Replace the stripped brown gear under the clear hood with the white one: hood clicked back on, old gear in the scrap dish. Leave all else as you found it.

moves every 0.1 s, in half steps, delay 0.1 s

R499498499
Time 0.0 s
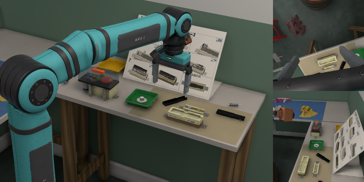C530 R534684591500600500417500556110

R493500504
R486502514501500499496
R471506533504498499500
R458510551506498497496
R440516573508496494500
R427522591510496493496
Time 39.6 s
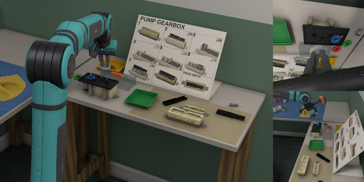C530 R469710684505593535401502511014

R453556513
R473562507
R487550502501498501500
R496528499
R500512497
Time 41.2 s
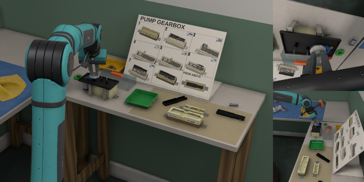C530 R461723686502593536400501503014

R500512497
R500514497
R500514497500498500500
R500510497
hold
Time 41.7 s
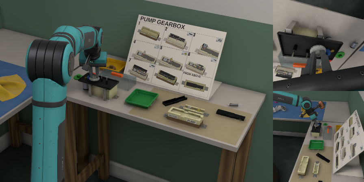C530 R461726686502593535400501501014

hold
R500500497500500500510
hold
hold
R501496499
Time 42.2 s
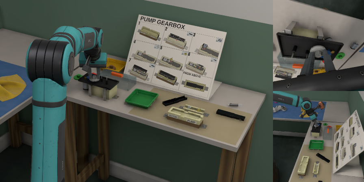C530 R461727686501594535400501501024

hold
hold
hold
R500486497
R500474497
R500454497
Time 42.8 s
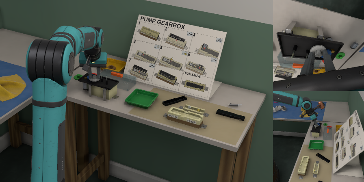C530 R461726686501594535400501501024

R497438500
R492426511
R480426526501500501503
R464452551
R447484574501500501504
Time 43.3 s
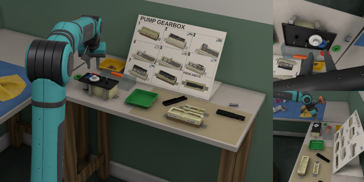C530 R459714690501593536400501501027

R436516594503498500500
R428538603504498501503
R429556601504498501500
R432570596504498501500
R446580578
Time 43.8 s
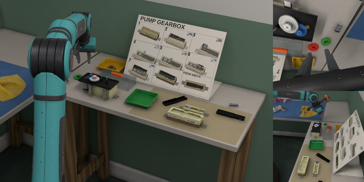C530 R447719707500593537400500500034

R460584556
R476570533
R489552514
R496528504
hold
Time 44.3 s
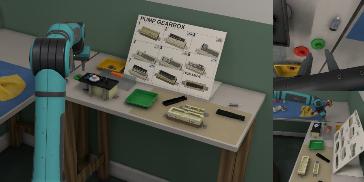C530 R440734717500593538400500500034

hold
R500498497
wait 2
R500504503500500500495
R499510507500500500494
R499524510
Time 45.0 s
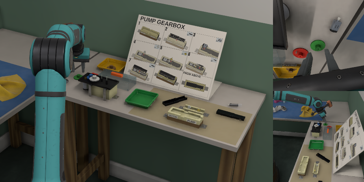C530 R440735717500593538400500500028

R500532508
R501532504
R501528501
hold
hold
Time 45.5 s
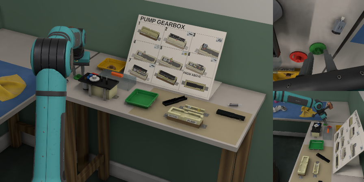C530 R440741719500593538400500500028

R500500497
R500498497501500501472
hold
hold
R500496497500500500500
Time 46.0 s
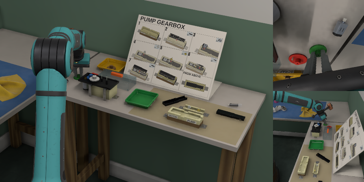C530 R440742719500593538400500500013

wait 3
R501484499
R501470499
R501440496
R506418491
R514400480
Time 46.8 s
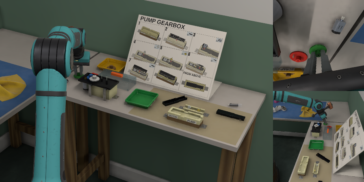C530 R440738718500593538400500500013

R524396470500502500500
R529412464500510500500
R532434464500520500500
R538450459500534500500
R546454450500544500500
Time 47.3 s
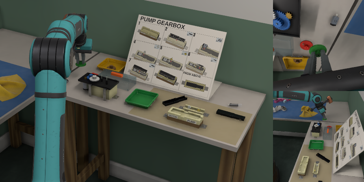C530 R445721713502593538400500506013

R557454436500550500500
R567450423500552500500
R574454416499554499500
R574454416500554497500
R567462423499552499500
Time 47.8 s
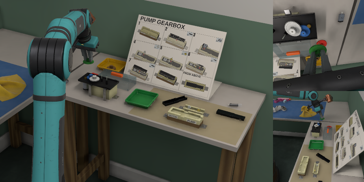C530 R455714702512593536406499535013

R557472433500550497500
R545484446499540499500
R535500459499530499500
R529528464499518499500
R525550469
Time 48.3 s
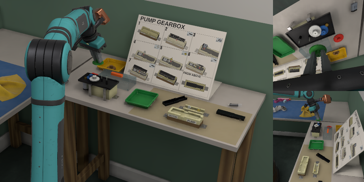C530 R467709689523593529422500563013

R520558474500504500500
R513550484
R506530491
R501514496
hold
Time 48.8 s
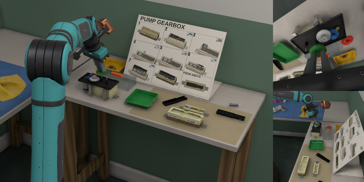C530 R470719686524593528424500565013

hold
hold
R501500499
R500504500
R500508500500498500500
R499510499500496500500
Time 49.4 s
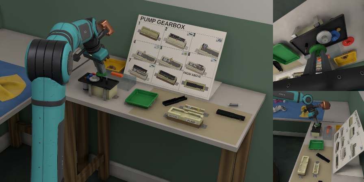C530 R470720686524593528424500565013

R500512497500494500500
R500512497500492500500
R500512497
R501512499501494501500
R500512497
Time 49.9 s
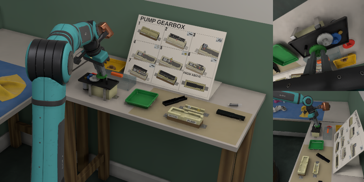C530 R470723686523593529422500562013

R500512497
R500512497
hold
hold
hold
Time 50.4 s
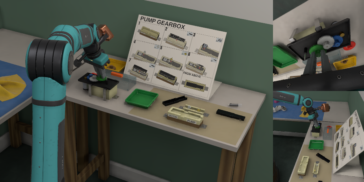C530 R470725686522593530421499561013

R500500497500500500510
hold
hold
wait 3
R501484499
R501470499
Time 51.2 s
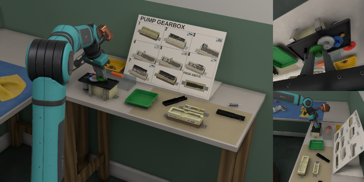C530 R470726686523593530421500561023

R500446500
R497430503
R492432517500498500500
R486446534501496499504
R481480554501488499500
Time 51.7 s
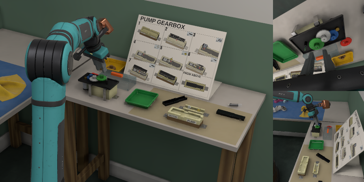C530 R469715687522593530421499561023

R474510572501480499503
R467540591500472500500
R460562607500468500503
R456570611500466500500
R457570607501468501500
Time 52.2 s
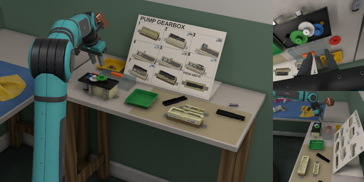C530 R463720704518593533412500548033

R463564590501474501500
R471556572501480501500
R481548551
R489538531
R495524514
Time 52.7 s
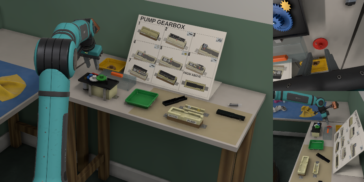C530 R456732720513593535406500534033

hold
hold
hold
R503504503501500499496
R504510507501500499494
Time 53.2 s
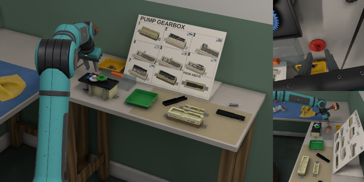C530 R456735721513593535406500534031

R504524510
R503532508
R501532504
R501528501
R501516499
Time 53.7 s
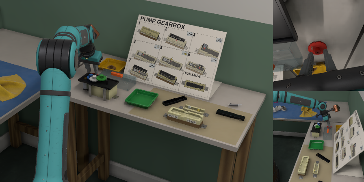C530 R457741723513592536406500534027

hold
hold
hold
R500496497500500500473
hold
hold
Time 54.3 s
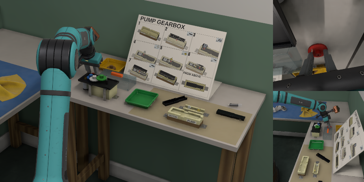C530 R457742723513592536406500534015

hold
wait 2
R501486499
R501472499
R501444496
R504420490
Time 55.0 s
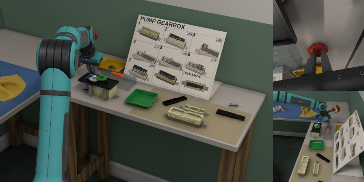C530 R457739723513592536406500534014

R508400477
R515394464
R518408456500490500500
R519428452500480500500
R523446442500466500500
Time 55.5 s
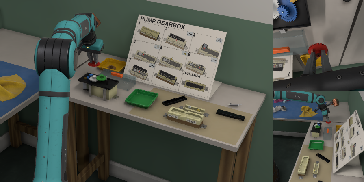C530 R459723718513592536405500532014

R529450428500456500500
R536450409500452500500
R543446393500450500500
R544448386500448500500
R547450386500448500500
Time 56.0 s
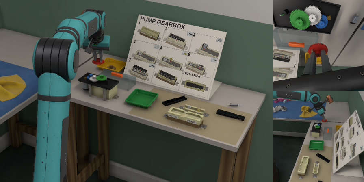C530 R466713701501592538400501500014

R540458399500450500500
R532470416500454500500
R525486435500464500500
R521502447499474499500
R518528456
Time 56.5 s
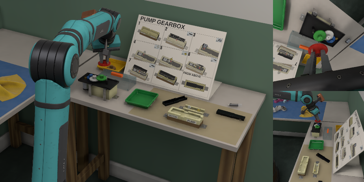C530 R472708685490592538404501471014

R515550462500492500500
R512558473
R508550483
R503530491
hold
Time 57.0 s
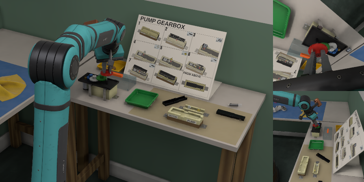C530 R475717680488592537405501467014

hold
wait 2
R501500499
R501504499
R501508499500498500500
R500510497500496500500
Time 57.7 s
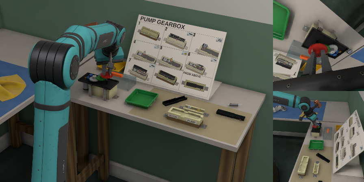C530 R475719680489592537406501467014

R500512497500494500500
R500514497500494500500
R500514497500494500500
R500514497
R500512497
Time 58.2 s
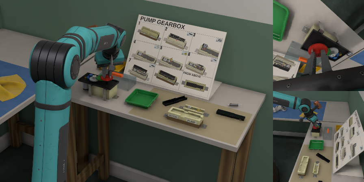C530 R475722680487592536407501464014

R500512497500498500500
R500508497
hold
hold
hold
R501498499500500500510
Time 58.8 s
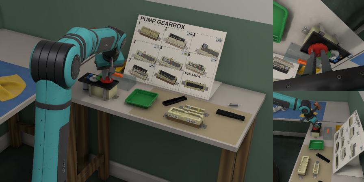C530 R475724680487592536407501463014

hold
hold
hold
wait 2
R500486497
R500474497
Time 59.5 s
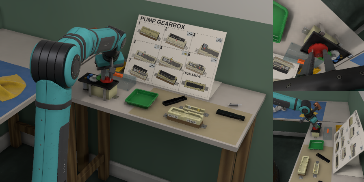C530 R475724680487592536407501463024

R501452504
R504436510500502500503
R507442518500506500500
R509458523500514500507
R509478525499524501500
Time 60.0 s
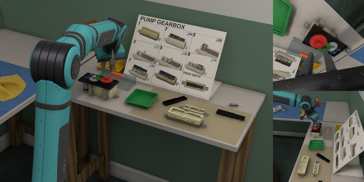C530 R475715682488592536407501464034

R512488528499536501507
R515498534499544501500
R517502539500548500508
R520508545500550500500
R520510548500552500508
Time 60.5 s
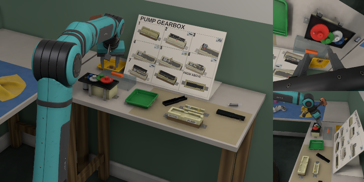C530 R478714690497593537400500492049

R520510548500552500500
R519510544500552500507
R516512538499550499500
R516510532499550499506
R514510525499546499500
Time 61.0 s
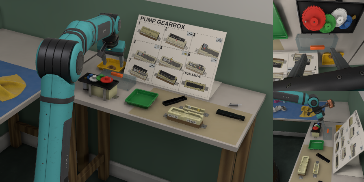C530 R481717698508593535403500524070

R512510522500540500500
R512522525500528500500
R512536531
R510542530
R506538520
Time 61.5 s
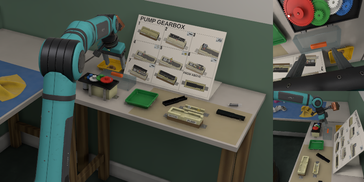C530 R484721704516593532411500545070

R503524508
hold
hold
hold
hold
R503504503
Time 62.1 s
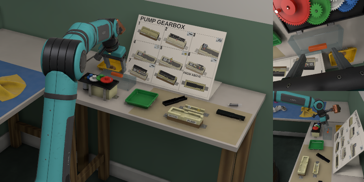C530 R484726706516593532411500545070

R506512506
R507526510
R506534508
R504536504
R501530501
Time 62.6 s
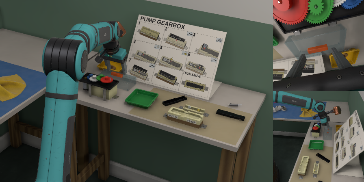C530 R485731707516593532411500545070

hold
R500508497
hold
hold
R500496497500500500460
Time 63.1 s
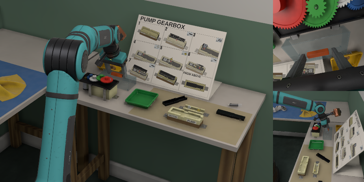C530 R485734707516593532411500545070

R500496497500500500460
R500496497500500500460
R500496497500500500490
R500496497500500500490
R501496499501500501490
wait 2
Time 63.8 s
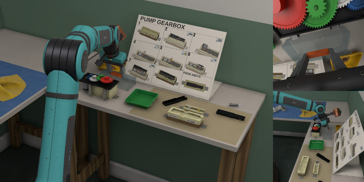C530 R485734707516593532411500545055

R500496497
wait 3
R500486497
R500472497
R500444497
R499416496
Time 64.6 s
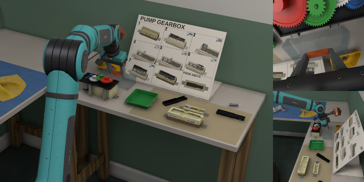C530 R485731707516593532411500545055

R493390490
R484372479
R467374459
R450384440
R430410420
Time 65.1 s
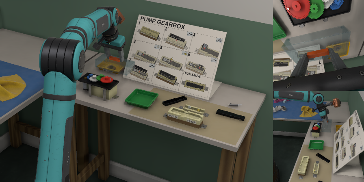C530 R481709703516593532411499545055

R421442409
R421484412
R436522426
R457552450
R477566472
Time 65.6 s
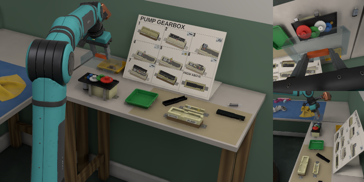C530 R467705688516593533411500545055

R491562486
R496548493
R499526496
R500510497
hold
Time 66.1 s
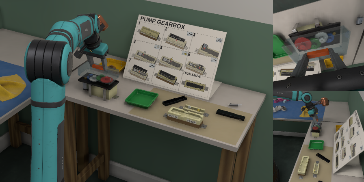C530 R466715686516593532411500545055

hold
hold
R500504497
R500512497
R500518497
R500520497
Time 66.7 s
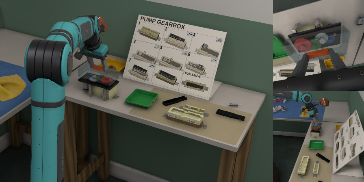C530 R466717686516593532411500545055

R500520497
R501520499
R500520500
R501524501500500500500
hold
